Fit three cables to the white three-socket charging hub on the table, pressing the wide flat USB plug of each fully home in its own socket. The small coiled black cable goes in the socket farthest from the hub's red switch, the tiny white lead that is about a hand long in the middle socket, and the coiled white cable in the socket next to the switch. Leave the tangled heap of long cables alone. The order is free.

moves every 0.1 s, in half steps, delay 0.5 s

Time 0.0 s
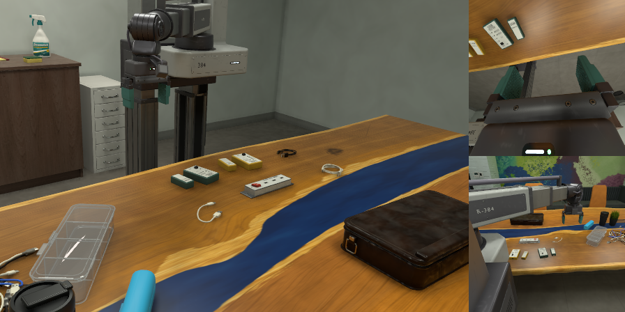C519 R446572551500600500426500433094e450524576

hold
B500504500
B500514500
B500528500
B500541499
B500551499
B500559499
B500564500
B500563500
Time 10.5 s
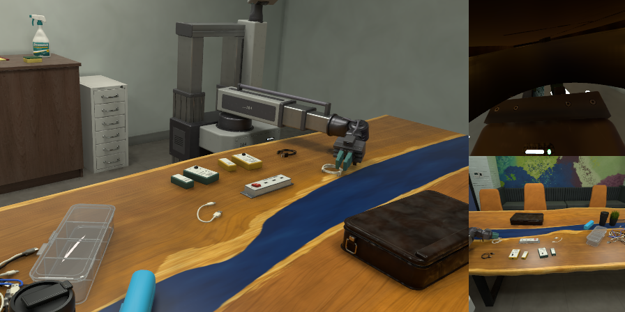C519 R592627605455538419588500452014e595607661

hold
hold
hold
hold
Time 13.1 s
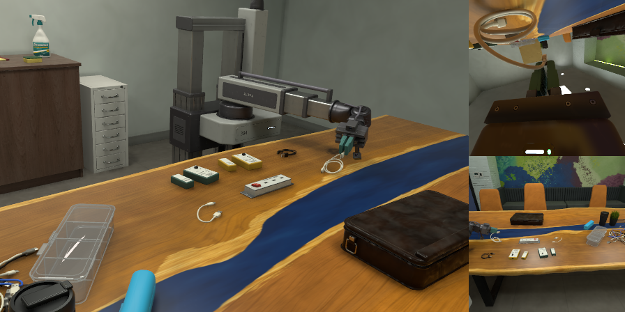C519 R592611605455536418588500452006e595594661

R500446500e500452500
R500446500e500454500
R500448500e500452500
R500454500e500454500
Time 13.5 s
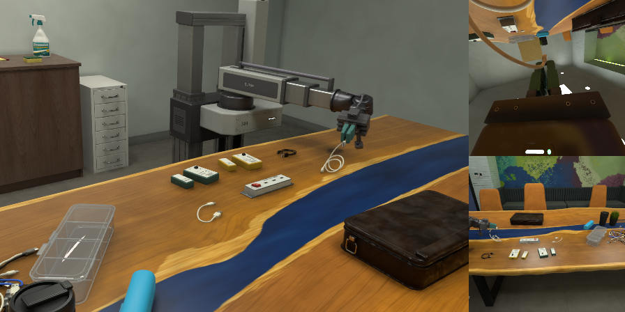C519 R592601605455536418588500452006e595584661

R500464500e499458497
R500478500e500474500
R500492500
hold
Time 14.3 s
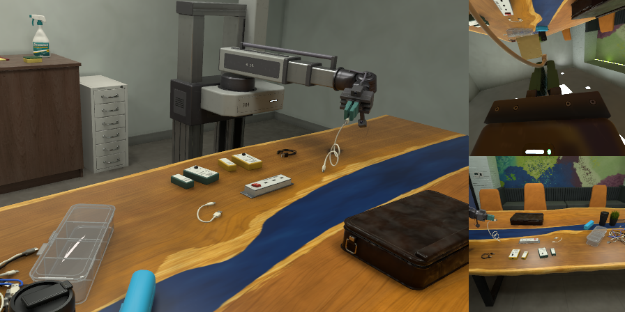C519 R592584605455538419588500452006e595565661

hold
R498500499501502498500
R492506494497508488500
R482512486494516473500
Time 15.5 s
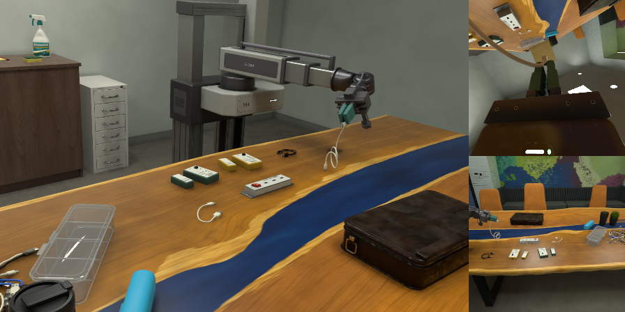C519 R587587601453544424576476440006e592565656

R465522474484544456500
R463522474484544456500
R465520474484544456500
R465518474484546456500
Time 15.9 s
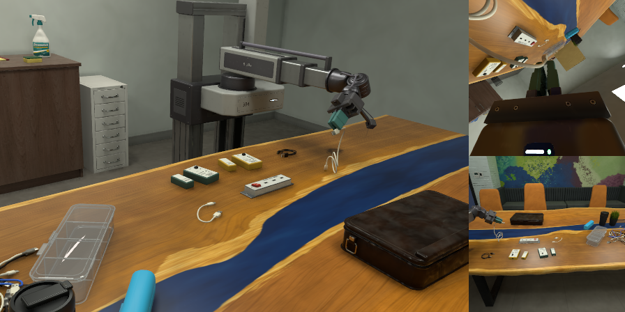C519 R580592596451555432544447427006e587565648

R465518474485546459500
R465520474484548461500
R465518474485548463500
R465518474483550463500
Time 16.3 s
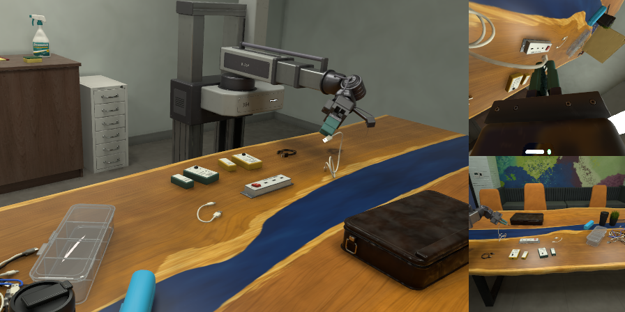C519 R572596590451563440502432427006e581566639

R467518475485550463500
R468516473485550463500
R468514473484550465500
R467514475484552465500
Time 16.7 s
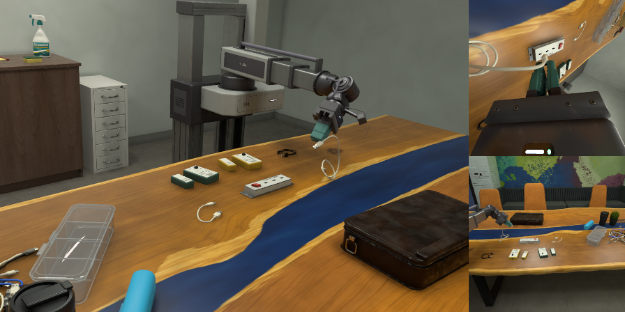C519 R565600585453571448458430442006e575565631

R467516475485552468500
R466514473485554468500
R468514473485554468500
R467512475487554469500
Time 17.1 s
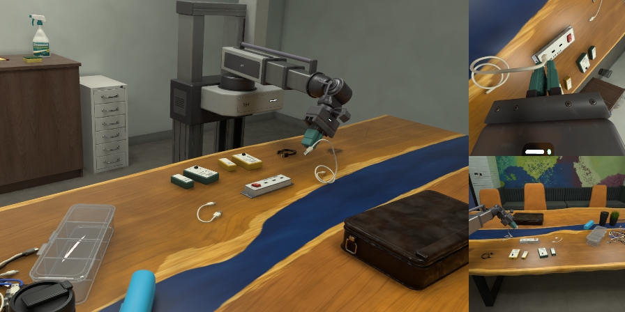C519 R558604579455578457425441470006e568565622

R467512475486554470500
R468512473488554471500
R468510473488556471500
R470510474489554474500
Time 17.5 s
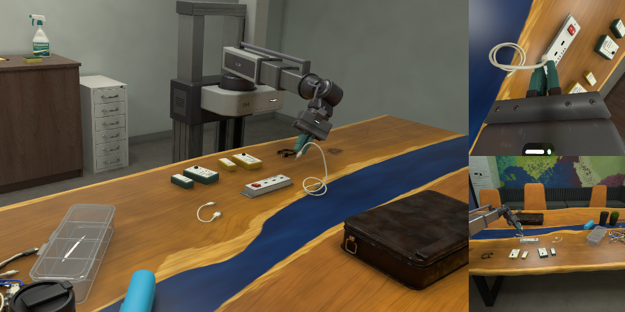C519 R552607574460584464409460508006e561565614

R474508478490546478500
R480506485494532484500
R490502493497518492500
R497500497
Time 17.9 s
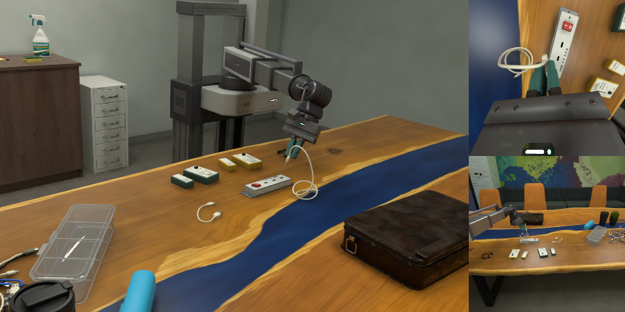C519 R545609569466589471413482545006e553565607

hold
hold
hold
hold
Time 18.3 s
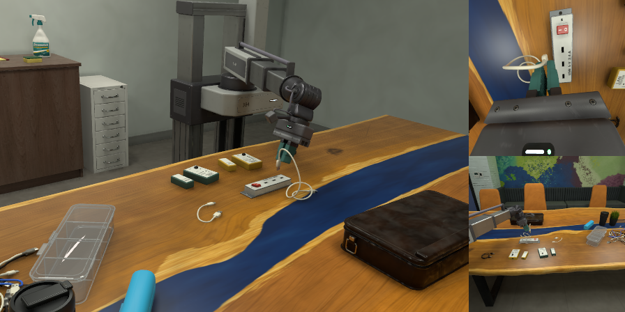C519 R540611564472593475431499572006e546565600

hold
hold
hold
hold
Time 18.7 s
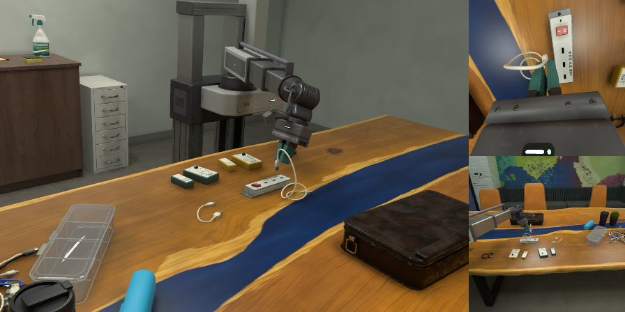C519 R539611564472593475433500574006e546565600

R500510500e499510502
R500526500e499526502
R500542500e497540501
R500548500e497546501
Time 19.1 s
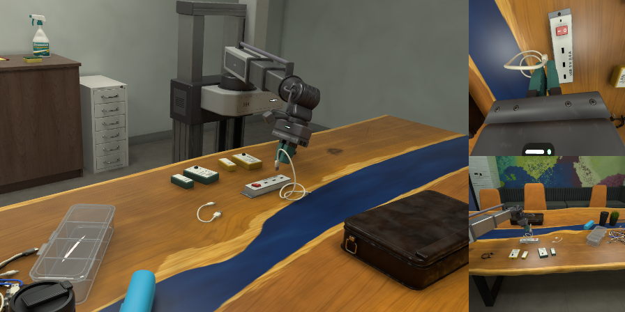C519 R539611564472593475433500574006e546565600

R500544500e499544502
R500530500e499530502
hold
hold
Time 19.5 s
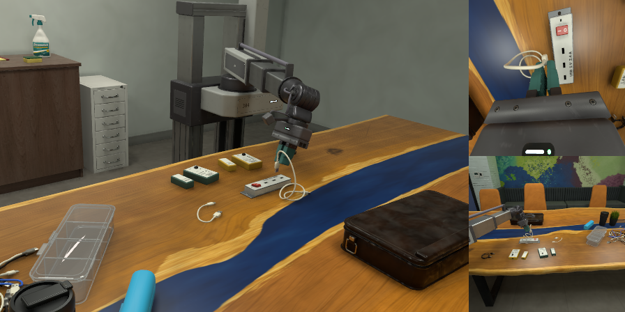C519 R539613564472593475433500574006e546567600

hold
R476500527501502498500
R456500547
R463500541
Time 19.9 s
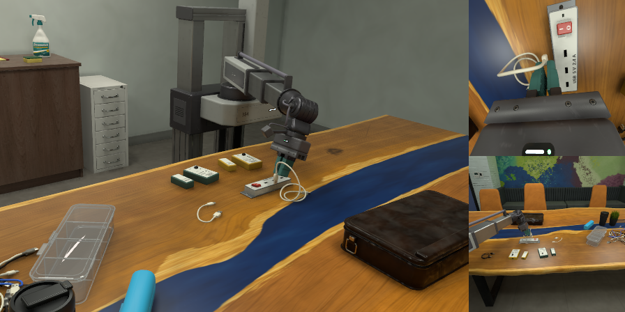C519 R539621564472593475433500574006e546576600

R487500516
R499500502500500500500
hold
hold
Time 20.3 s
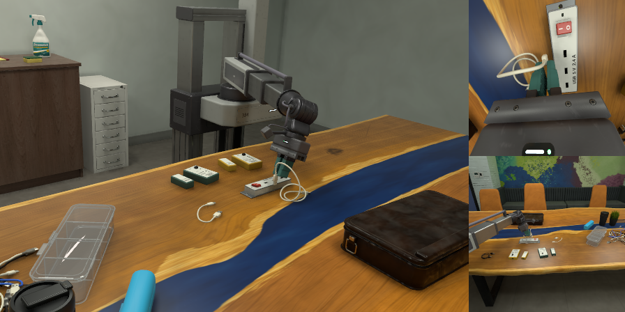C519 R538622565472593476433500574006e545576601

R501504498
R500512500e501512498
R500518500e500518500
R500514500e500514500
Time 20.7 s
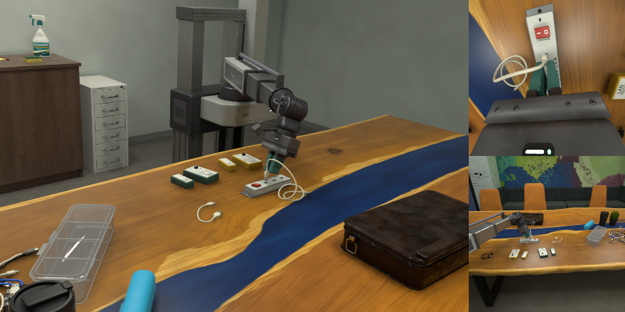C519 R533622570473593476433500574006e540576607

hold
R500502500
hold
hold
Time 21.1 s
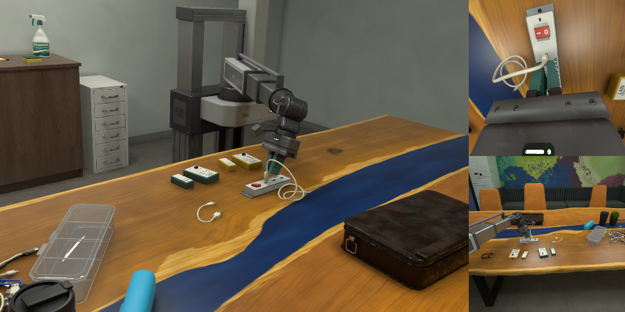C519 R533622570473593475433500574006e540577607

hold
R500504500
R500512500e499512497
R500518500e499518497
R500516500e499514497
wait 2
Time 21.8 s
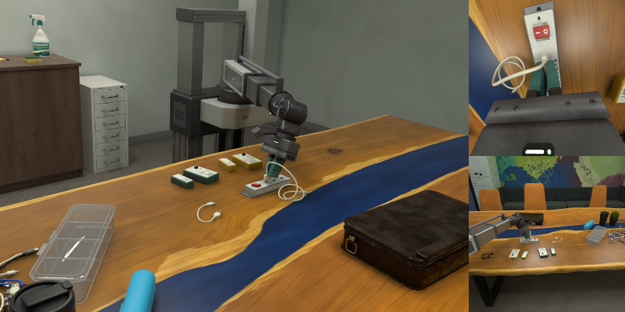C519 R533624570473593475433500574006e540579607

hold
R500502500500500500500
R500500500499500502510
R500500500499500502508
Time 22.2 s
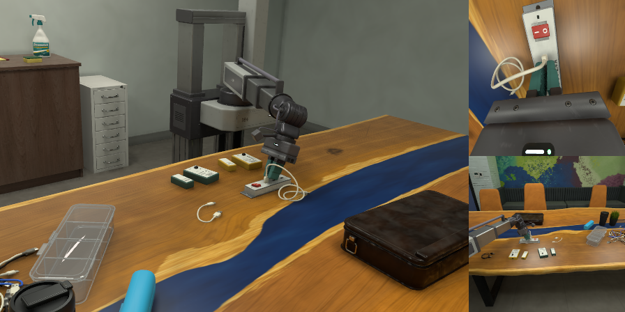C519 R533626570472593474433501574006e541581607

hold
hold
R504498502
R518494514494500504500
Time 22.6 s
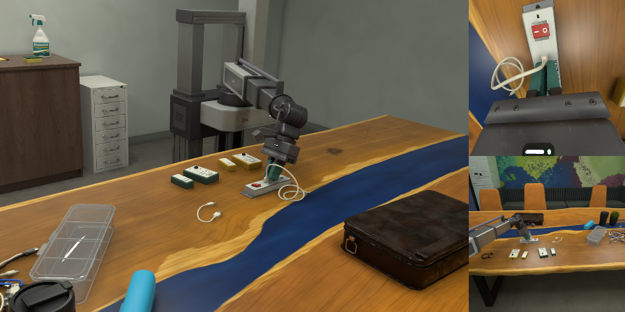C519 R533626571472592473433501574006e541581607

R530490528489500511500
R525492524
hold
hold
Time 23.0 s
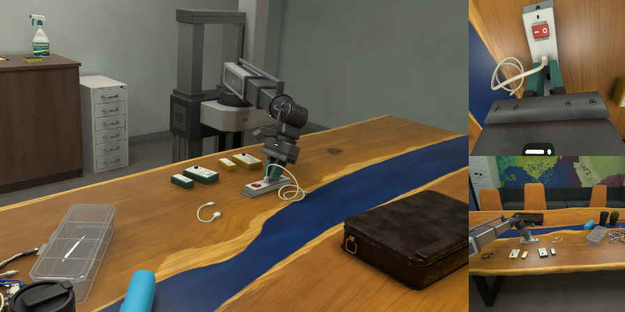C519 R533626571471592474433500574014e541581608

hold
hold
R500496500
R500482500e500482500
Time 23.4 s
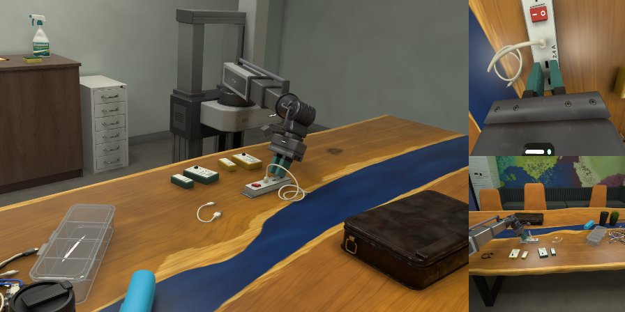C519 R538625574467589469433501574014e546582613

R500466500e500466500
R500450500e501456503
R500442500e505454504
R500440500e505452504
R500442500e503454503
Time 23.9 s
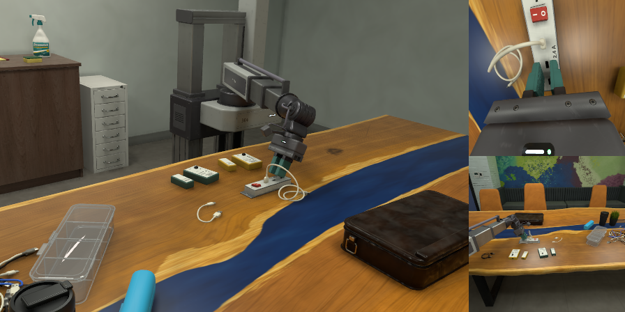C519 R538625574467589469433501574014e546581613

R500446500e500454500
R500456500e497454497
R500474500e496472498
hold
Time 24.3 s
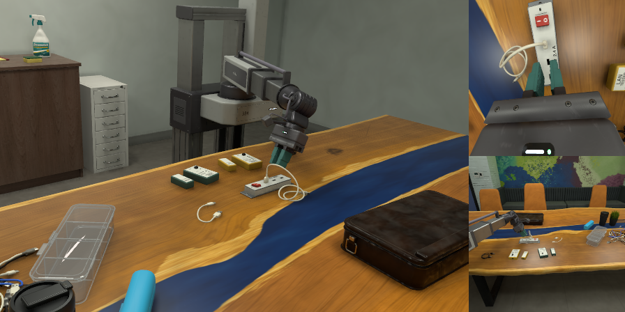C519 R538616574466589469433501574014e546573613

hold
hold
hold
R502498512505488509540
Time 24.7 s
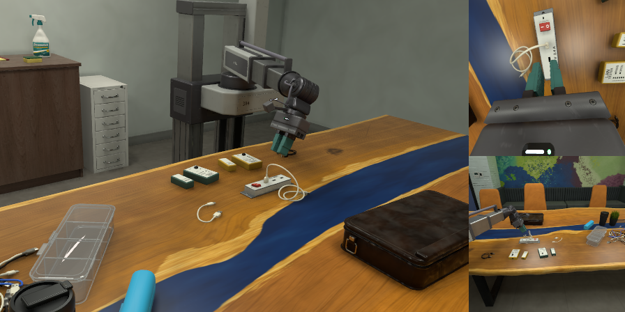C519 R538607574467589469433501574014e546563613

R505496524510474517540
R508494538518460525540
R510492543522454531540
R508490547525450532540
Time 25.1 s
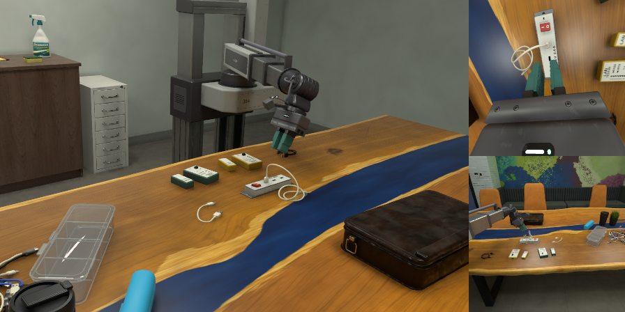C519 R538606574467589469433501574014e546562613

R510490548525450532533
R510488548527450533500
R510486548527450533500
R510486548529452534500
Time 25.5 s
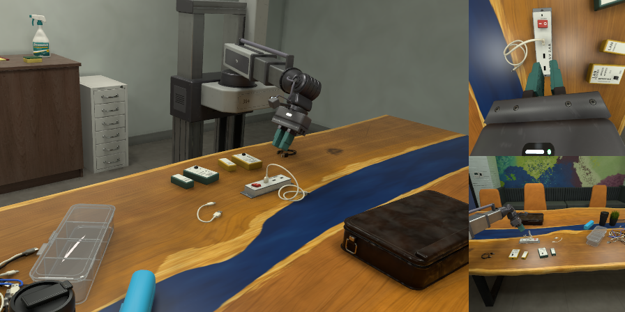C519 R538605579463588469422489562014e548562617

R510486548529452534500
R510486548531452535500
R510484548532454533500
R510484548531456535500
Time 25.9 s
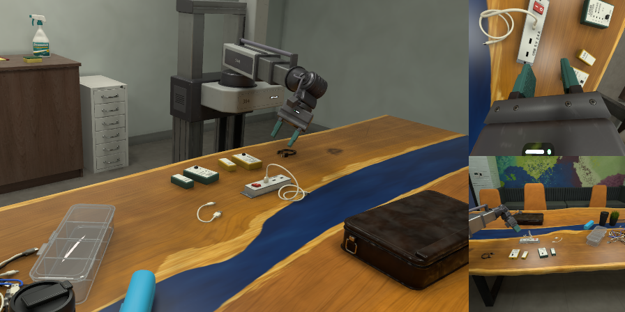C519 R540603588454583470412461527050e553562626

R510482548533456536500
R512480549533456536500
R512480549535456535500
R510480548535458535500
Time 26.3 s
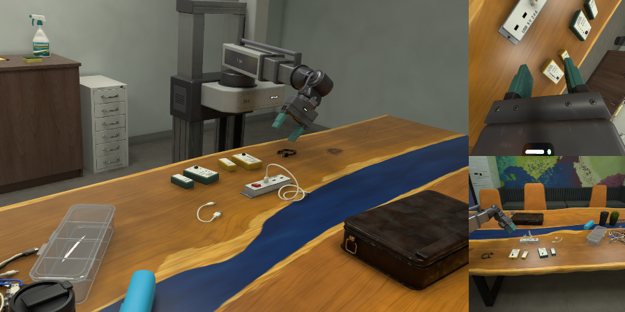C519 R542600598445577468422439487056e558562636

R510478548536458537500
R512478549536460537500
R512478549536460537500
R512478549536462539500
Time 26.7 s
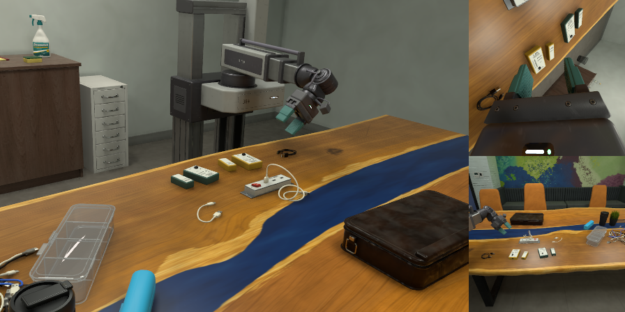C519 R545596608437570466448430451056e562562646

R512476549536462539500
R512476549537464540500
R511474550537466540500
R511474550537466542500
